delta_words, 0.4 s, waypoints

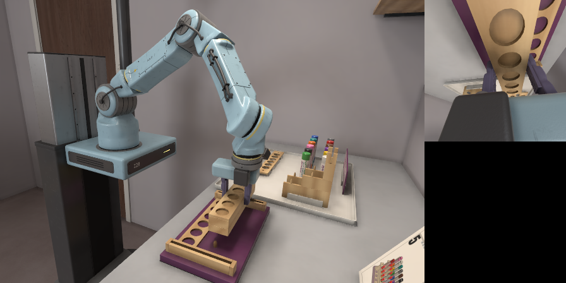R 89 298 540, 4 100 9, -92 0 40, 44. Base. Camera 382, 1 28 96, 100 -4 0

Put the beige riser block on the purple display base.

R left 17 down 7 near 28 tipaway 0 close 10 B500500500
